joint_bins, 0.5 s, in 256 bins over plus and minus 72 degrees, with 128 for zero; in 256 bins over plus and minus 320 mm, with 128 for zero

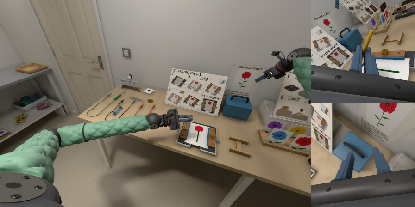R joints 69 25 -38 64 61 -80 149, 1097 -229 308, 47 38 -80, 77 -62 16, 40. L joints 35 54 -55 120 58 -6 141, 723 99 167, 57 -82 -4, -65 -42 -64, 6. Torso joints 705. Base. Head 25 35. Camera 145 39 660, 74 35 -58, 42 -91 0

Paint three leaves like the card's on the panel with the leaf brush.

128 128 128 128 128 128 128 93 127 124 118 129 128 136 122 0 128 128 128 128 128 128
